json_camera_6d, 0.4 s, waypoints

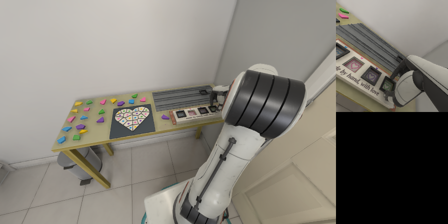R 309 -37 829, 0 72 70, -22 -68 70, 27, tips 22 33 176, 22 100 178, 9 62 99, -14 58 86, -30 55 78. Base. Camera 603, 0 -72 -69
{"arm": {"position": [0.309, -0.037, 0.829], "rotation": [-0.975, 0.152, -0.163, -0.223, -0.681, 0.698], "gripper": 0.027, "thumb": [0.022, 0.033, 0.176], "index": [0.022, 0.100, 0.178], "middle": [0.009, 0.062, 0.099], "ring": [-0.014, 0.058, 0.086], "little": [-0.030, 0.055, 0.078]}, "base": [0.000, 0.000, 0.000]}

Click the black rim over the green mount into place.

{"arm": {"position": [0.309, -0.032, 0.833], "rotation": [-0.975, 0.153, -0.162, -0.222, -0.682, 0.697], "gripper": 0.036, "thumb": [0.021, 0.026, 0.177], "index": [0.021, 0.106, 0.178], "middle": [0.009, 0.062, 0.105], "ring": [-0.014, 0.057, 0.094], "little": [-0.030, 0.055, 0.085]}, "base": [0.000, 0.000, 0.000]}
